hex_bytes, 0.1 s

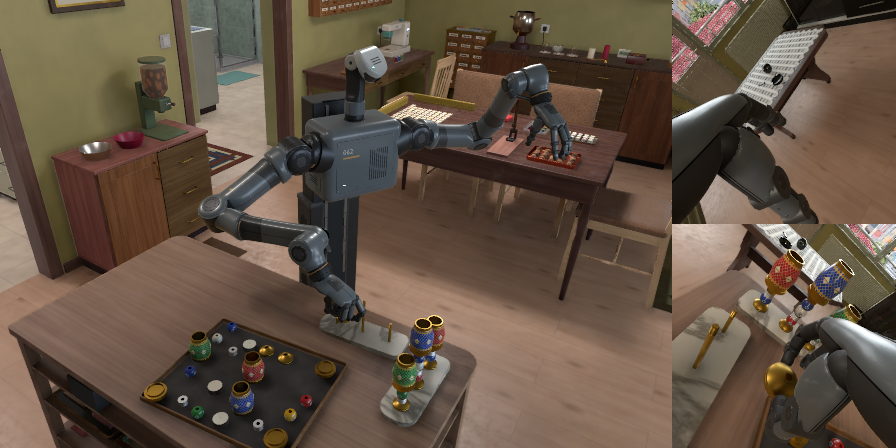R 35 898 1091, 2 100 -2, 84 -2 -54, 20, tips 17 21 108, 26 71 109, 6 45 63, -13 42 57. L 653 575 1534, 0 100 0, -49 0 87, 96, tips 17 13 122, 29 -106 123, 6 -107 125, -18 -107 121. Camera 1020, 1 49 87, 100 -2 0

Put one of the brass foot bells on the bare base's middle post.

8F283579F7FC80672FF2C800800800800800800800800800800800800800800800800800800000800800800800800800800800800800800800
